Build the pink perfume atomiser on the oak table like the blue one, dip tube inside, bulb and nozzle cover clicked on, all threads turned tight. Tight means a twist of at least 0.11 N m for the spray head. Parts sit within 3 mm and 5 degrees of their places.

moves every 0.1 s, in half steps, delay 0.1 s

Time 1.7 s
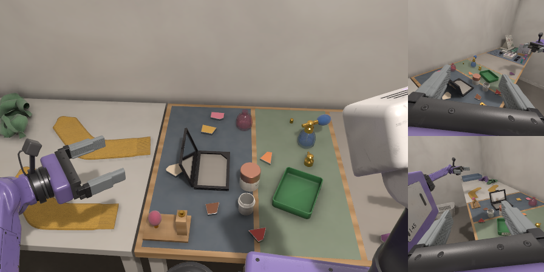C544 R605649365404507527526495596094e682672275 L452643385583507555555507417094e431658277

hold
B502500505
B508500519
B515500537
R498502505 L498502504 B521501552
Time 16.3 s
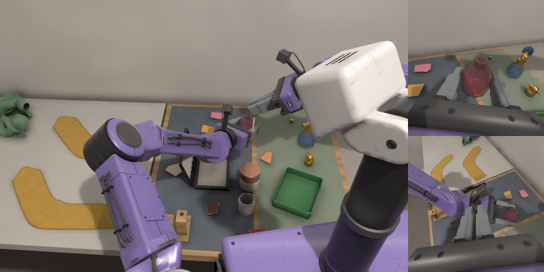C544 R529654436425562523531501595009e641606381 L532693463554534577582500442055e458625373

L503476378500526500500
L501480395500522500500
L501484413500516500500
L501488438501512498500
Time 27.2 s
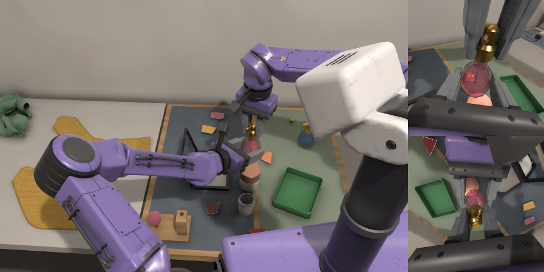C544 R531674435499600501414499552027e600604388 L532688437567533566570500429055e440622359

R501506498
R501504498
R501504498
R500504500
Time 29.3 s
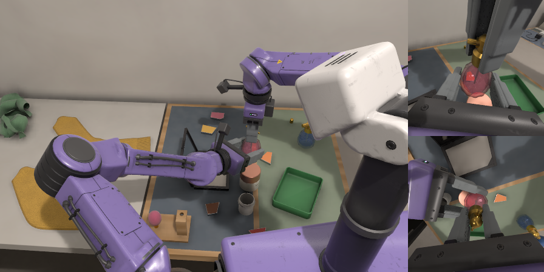C544 R531677435500600500531500595027e595601385 L532689437567534566570500429055e441622359

R500504500500654500500
R500502500500654500500
R500502500500654500500
R502502501500654500500e490498494
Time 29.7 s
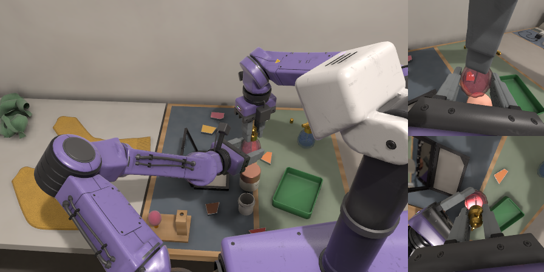C544 R531677435500600500593500537027e591599381 L532689437567534566570500429055e441622359

R502504501500654500500
R502504501500654500500e502502501
R503502500500654500500e502500501
R501502498500654500500e502500501
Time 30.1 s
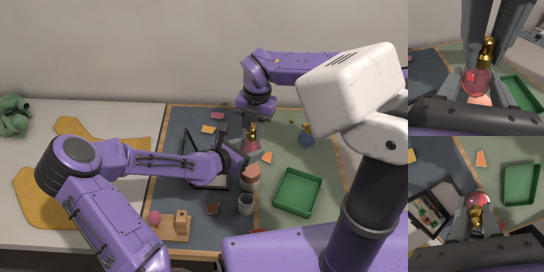C544 R531677435500600500588500453027e589599380 L532689437567534566570500429055e441622359

R501502498498654499500e503500503
R501502498498656499500
R501502498498656499500e498500499
R501504498500654500500
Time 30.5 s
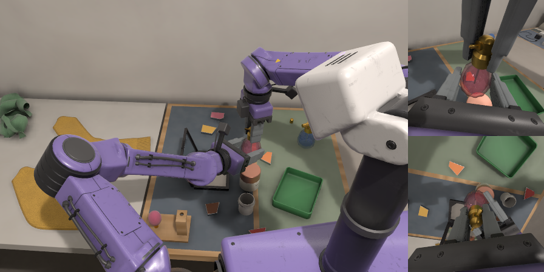C544 R531677435499600500520500402027e590598380 L532688437567534566570500428055e440622359

R501502498500654500500
R501502498500650500500e485494487
R500502497498630499500
R500502497498602499500e458492466
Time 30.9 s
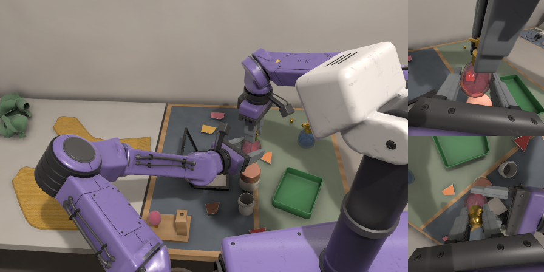C544 R531677435499600500446500416027e588597378 L532689437567534566570500428055e441622359

R500502500500564500500e454492465
R500502500500532500500
hold
hold
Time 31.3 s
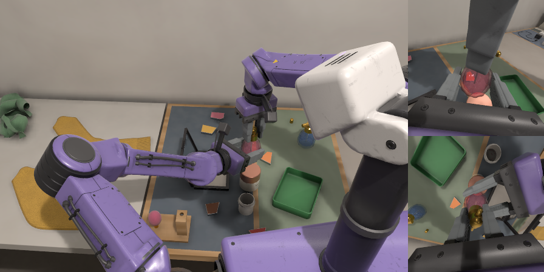C544 R531677435499600500409499458027e582596373 L532689437567534566570500428055e440622359

hold
hold
R501502498500498500527
hold
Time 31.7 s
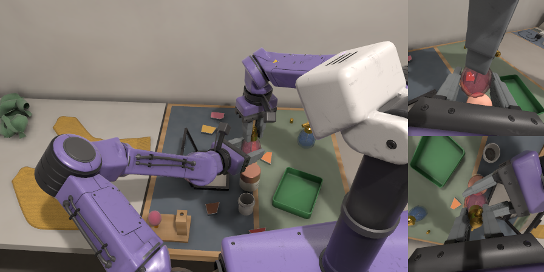C544 R531677435499600500409499459027e582596373 L532689437567534566570500428055e441622359

hold
R500500500500500500500
R500498500500484500500
R498498499500452500500e534506527
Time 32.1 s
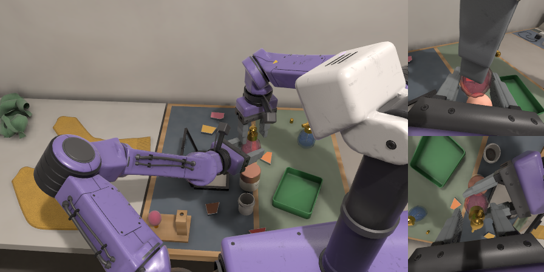C544 R531678435499600500409499458054e582596373 L532688437567533566570500429055e440622359

R500498500500416500500
R502498501500382500500
R503498503503362500500
R499498502503352500500
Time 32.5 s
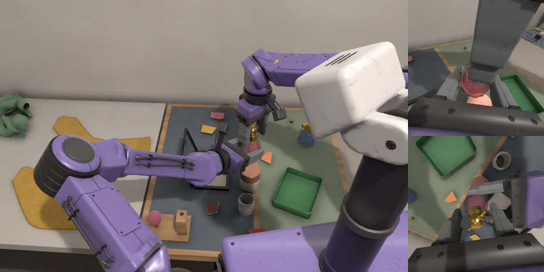C544 R531678435499600499432499427054e588597378 L532688437567533566570500429055e440622359

R498498499503348500500
R500498500501348498500
R500500500500348500500
R500500500500348500500
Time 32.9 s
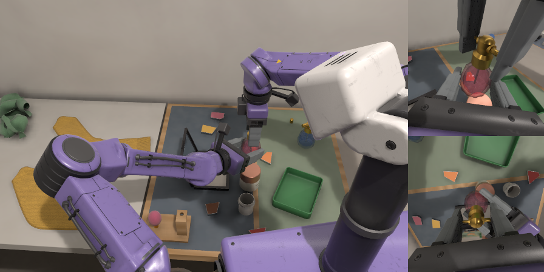C544 R531677435499600500500500400054e593600383 L532688437567533566570500429055e440622359

R499498502500346500500e518516519
R500498500503346500500
R500498500503346500500
R500500497502346501500
